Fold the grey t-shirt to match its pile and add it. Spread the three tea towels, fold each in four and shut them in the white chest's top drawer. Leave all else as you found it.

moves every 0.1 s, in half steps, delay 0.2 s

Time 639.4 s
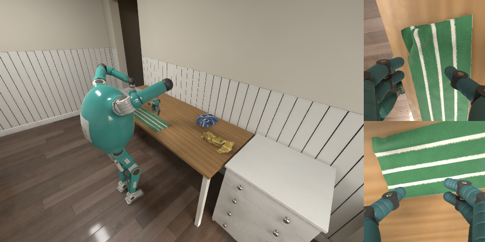C532 R446688580501600499439501580056t500463646i512536647m488536647e479595522 L375689637498600498584502554058t500538646i512463647m488463647e307600637

R516502477 L514502501t500501500i500499500m500499500
R507500489500502500500 Li500499500m500499500
Lm500499500
hold
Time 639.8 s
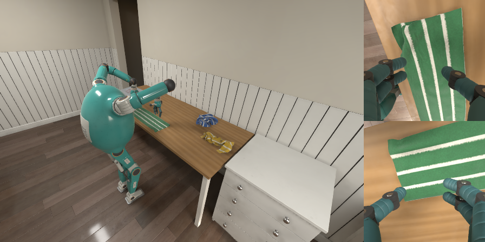C532 R450688574501600499441501581055t500464646i512536647m488536646e482595517 L378689637499600499585501552053t500535645i512465646m488465646e311599637

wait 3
R500498502
R500496502
hold
hold
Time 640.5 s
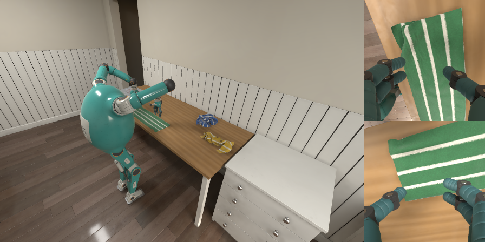C532 R450688574501600499441501581055t500464646i512536647m488536646e482594516 L378689637499600499585501552055t500537645i512464646m488465646e311599637

hold
B500501498
B501506492
B503513481
B506521470
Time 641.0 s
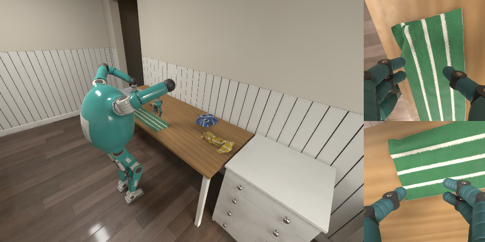C532 R450687574501600499442501581055t500464646i512536647m488536646e482594516 L378689637499600499585501552055t500537645i512464646m488465646e311599638

L498502504 B508527462
B508531457
B508532455
B508531456
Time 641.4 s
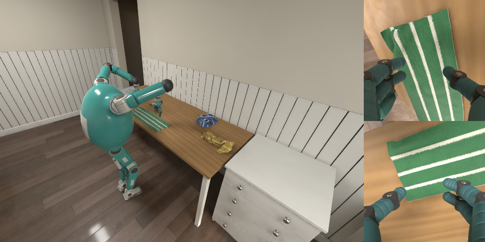C532 R451687575501600499450501586055t500464646i512536647m488536646e476594514 L385689645499600499590501543055t500537645i512464646m488465646e319599654

B508527460
B506522468
B504516477
B502508488
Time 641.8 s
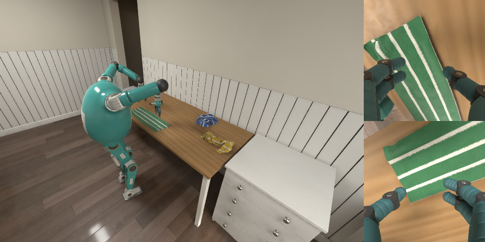C532 R451687576501600499461501592055t500464646i512536647m488536646e468594512 L395689653499600499595501532055t500537645i512464646m488465646e330599670

hold
hold
hold
hold
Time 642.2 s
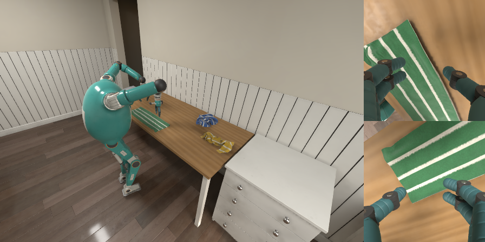C532 R451687576501600499464501593055t500464646i512536647m488536646e467594511 L397689655499600499596501528055t500537645i512464646m488465646e332599672

hold
hold
hold
E497501
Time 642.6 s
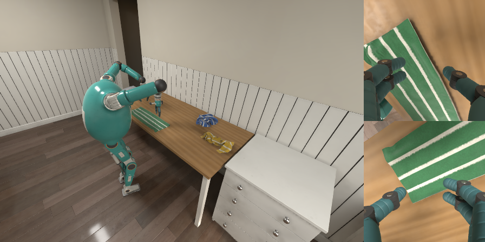C532 R451687576501600499464501593055t500464646i512536647m488536646e467594511 L397689655499600500596501529055t500537645i512464646m488465646e332599672

E479502
E449504
E416506
E392508
E384509
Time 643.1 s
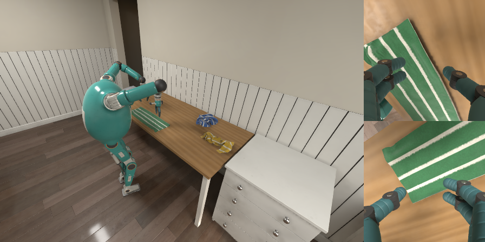C532 R451687576501600499464501593055t500464646i512536647m488536646e467594511 L397689655499600500596501529055t500537645i512464646m488465646e332599672

E394508
E422506
hold
hold
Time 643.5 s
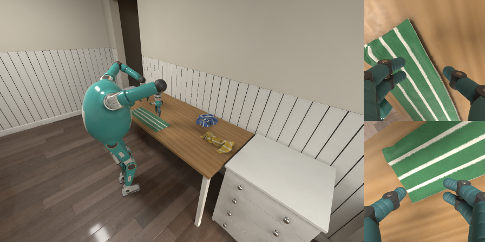C532 R451687576501600499464501593055t500464646i512536647m488536646e467594511 L397689655499600500596501529055t500537645i512464646m488465646e332599672

hold
hold
hold
hold
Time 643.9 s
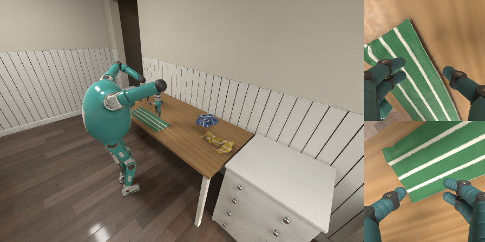C532 R451687576501600499464501593055t500464646i512536647m488536646e467594511 L397689655499600500596501529055t500537645i512464646m488465646e332599672

hold
R499500495 L510498487500502500500i500501500
R496500491 L522496476500504500500i500500501
R495500485500502500500 L532496463500506500500t500496500i500503500m500503500
R493500480 L538498455500508500500t500499500i500501500m500501500
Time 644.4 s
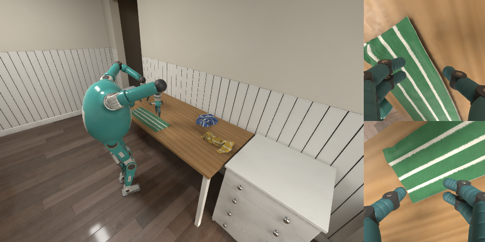C532 R451687575501600499464501593055t500464646i512536647m488536646e467594511 L399689653499600500596501527055t500537645i512465646m488465646e333599672

R493502480 L544498450500508500500t500496500i500503500m500503500
R492504479502502501500t500501500 L546498446501508498500t500499500i500501500m500501500
R493504480i500499500m500499500 L547498444501510498500e565496485
R493506480500502500500 L549498445498510499500t500499500i500501500e567496482
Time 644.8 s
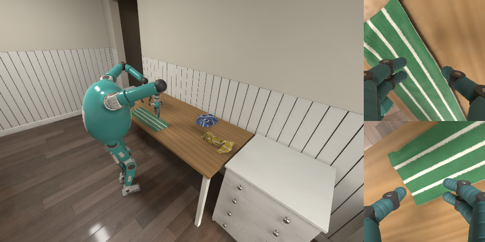C532 R449688571500600499465501594055t500464646i512536647m488536646e468593507 L409688642499600500598501521050t500534645i512467647m488467646e347599671

R493506480 L549498445498508499500t500500501
R494506478500502500500t500501500 L548502447500508500500t500499500
R495504481i500499500m500499500 L551498446500510500500m500501500
R495506481500502500500 L551498446500510500500m500500501
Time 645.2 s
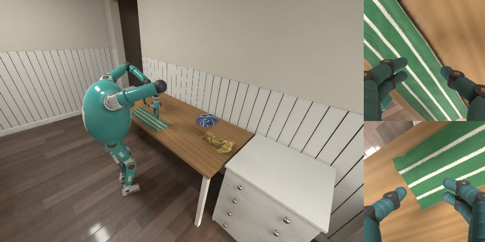C532 R448689567500600499466501594054t500465646i512535647m488535646e468593505 L418688631499600500599501515049t500533646i512467647m488467646e358599668

R495508481500502500500 L550500448501510498500i500501500m500502500
R496506484t500501500 L549500450499508497500m500501500
R494506483500502500500t500500499i500499500m500499500 L550498448498508499500t500496499i500503499m500503499
R496508484t500500499 L550500448500510500500t500500501i500501500m500501500e557502459
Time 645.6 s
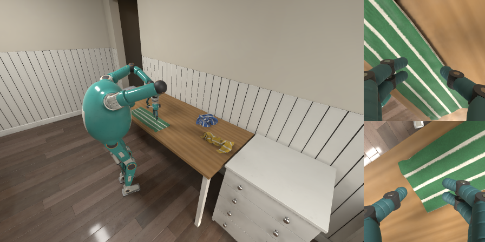C532 R447690562501600500468500595052t500465646i512534647m488535646e469593501 L430688619500600500600500507047t500533645i512468647m488468647e375601660

R499508483500502500500t500499500 L552500447500510500500t500500501m500501500
R499506483 L554500448500510500500t500501500
R498506485 L555502447498512499500
R498508485 L559504444499514497500
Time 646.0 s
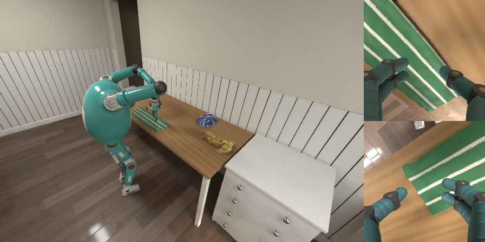C532 R446692559501600500469500595052t500465645i512534647m488534646e469594499 L440688609499600500600501501046t500532646i512469646m488469646e384602654

R499508483t500501500 L562506444501514498500
R500508481 L565506441500512500500
R499510483501498503500 L564510443500512500500
R500510484e501500491 L562512444500514500500
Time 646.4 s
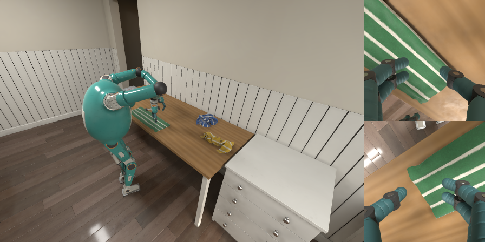C532 R446693555501600500469500595052t500465645i512534647m488534646e469594496 L453689597500600500600500491046t500532645i512469647m488469646e396606642

R501512487e500500496 L557514448501514498500
R500512488 L553514455499512497500
R499514490 L547516461499512497500
R500518493 L537522466500512500500
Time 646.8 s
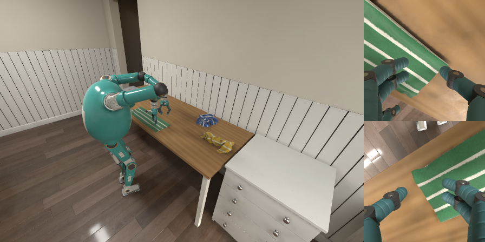C532 R446696552500600500468500595052t500465645i512534647m488534646e470595494 L466691585499600500598501481046t500532645i512469647m488469646e406612627

R502522497498498499500 L527526474500510500500
R503526499 L520532482501508498500
R502534501 L511546486
R502538504 L504554489
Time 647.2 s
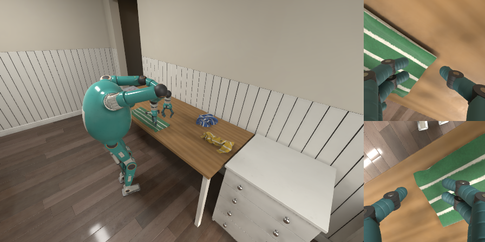C532 R446701551500600500467500595052t500465645i512534647m488534646e471598495 L474697578499600500596501473046t500532645i512469647m488469646e411620613

R504534505 L502548492
R504524505 L500538496
R502512501 L499520497
R500504500
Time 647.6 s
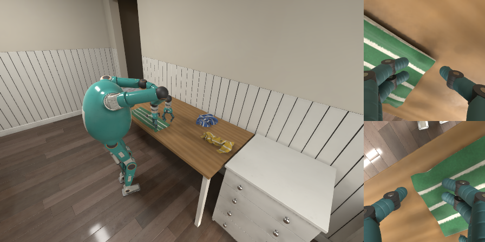C532 R447708551500600500467500595052t500465645i512534647m488534646e472603497 L475707576500600500596500472046t500532645i512469647m488469646e412627609

L500500500
hold
R500502500
R500506500503500499500 L500504500499500502500
R500510500504500500500 L500510500
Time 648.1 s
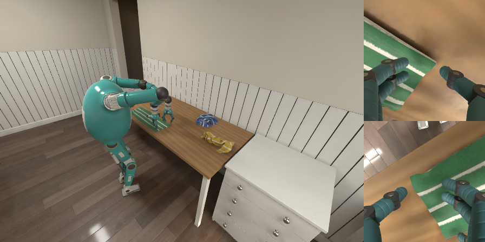C532 R447708551500600500467500595052t500465645i512534647m488534646e472604497 L475708576500600500596500472046t500532645i512469647m488469646e412627609

R500518500506500501500 L500520500500500504500
R500524500506500501500 L500524500501500505500
R501526498503500502500 L500526500501500505500
R503524499503500502500 L501524498502500504500
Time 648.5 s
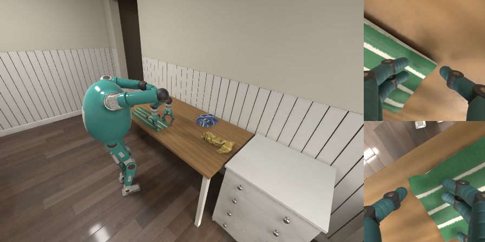C532 R447712552499600504467496594052t500465645i512534647m488534646e473607496 L474712576497600500596503472046t500532645i512469647m488469646e412631606

R500520500 L500520500
R500512500 L500512500
R500506500 L500506500
hold
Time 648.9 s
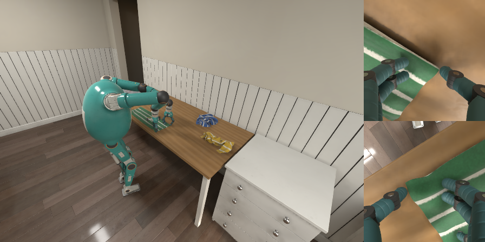C532 R447716552498600505467495594052t500465645i512534647m488534646e473610496 L475716576495600501596505472046t500532645i512469647m488469646e412634603

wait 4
R500498500
hold
hold
hold
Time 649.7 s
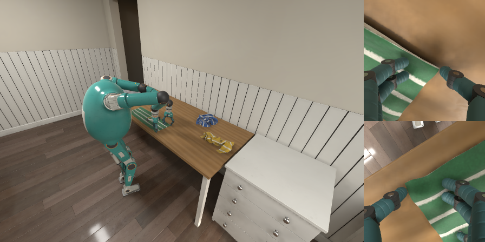C532 R447716552498600505467495594052t500465645i512534647m488534646e473610496 L475716575495600501596505472046t500532645i512469647m488469646e412634603

L500502500
R500504500 L500504500
R500506500 L500506500
R500506500 L500506500
R500504500 L500506500
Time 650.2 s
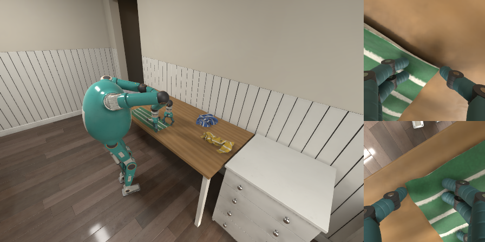C532 R447717551498600505467495594052t500465645i512534647m488534646e473611496 L475717575495600501596505472046t500532645i512469647m488469646e412635602

R500506500 L500506500
L499508502
L499508502499500502500t500501501
hold
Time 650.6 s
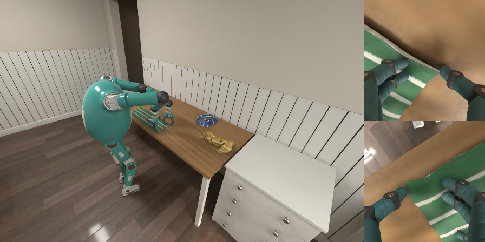C532 R447717552499600505467495594052t500465645i512534647m488534646e473611496 L475717575496600501596504472045t500531645i512469647m488469646e412635602

hold
Rt500502500i500498500m500497500
R500504500t500503500i500497500 L497506501t500497500i500503500m500503500
Rt500508499i500493499m500494499 L497504501t500492499i500507499m500507499
Rt500514497i500490498m500491498 Lt500487497i500510498m500510498
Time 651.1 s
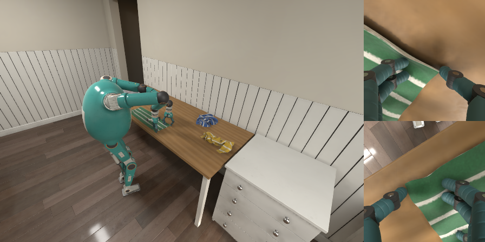C532 R447717552499600504467495594051t500465645i512533647m488533647e473611496 L475717575496600501596504472045t500531645i512469647m488469646e412635602

Rt500511498m500493499 Lt500487497i500510498m500509498
Rt500511498i500490499m500491499 Lt500490498i500509499m500508499
Rt500505500i500493500m500494500 L502502501t500496500i500506500m500504500
Rt500502500i500496500m500496500 Lt500500501
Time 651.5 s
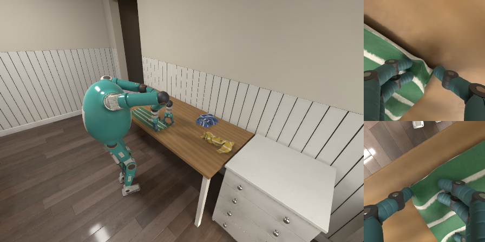C532 R447717552498600505467495594032t500477643i512526645m488525645e473611496 L474718575495600501596505472025t500519643i512477645m488478645e412635602

R501504498t500500501i500497500 L500504500t500502502
Rt500499502i500498501m500500501 L500506500t500502502i500502501m500500501
R500504500t500498502i500499501 Lt500502501i500501501m500499501
R501506498
